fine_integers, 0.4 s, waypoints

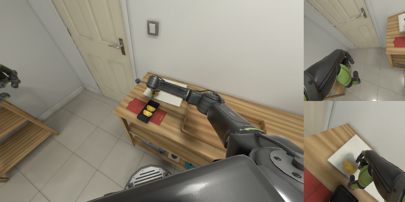R 617 -167 37, 2 1 -100, 87 -50 1, 29, tips 16 16 107, 16 77 107, 6 44 74, -10 40 66, -21 39 59. L 402 332 376, 1 1 -100, -100 0 -1, 15, tips 17 -26 107, 18 -68 108, 6 -43 74, -10 -40 66, -22 -39 60. Base. Head -14 50. Camera 98 -17 593, 62 -16 -77, -24 -97 0
61726,-16652,3690,-27206,-15689,-299,2902,1649,1649,10671,1633,7736,10716,630,4366,7385,-963,3995,6595,-2111,3934,5948,40219,33180,37596,-22137,22186,-3,1481,1728,-2570,10654,1754,-6757,10772,630,-4346,7440,-983,-4045,6578,-2157,-3895,5981,0,0,0,-2433,8718

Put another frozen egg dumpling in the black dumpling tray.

62312,-16662,2428,-27206,-15684,-297,2905,1640,1664,10654,1638,7752,10694,631,4367,7396,-969,3993,6585,-2110,3922,5897,40217,33183,37594,-22131,22178,4,1457,1737,-2541,10676,1753,-6769,10778,631,-4347,7450,-996,-4049,6562,-2125,-3909,5955,-12,-17,0,-2410,8716
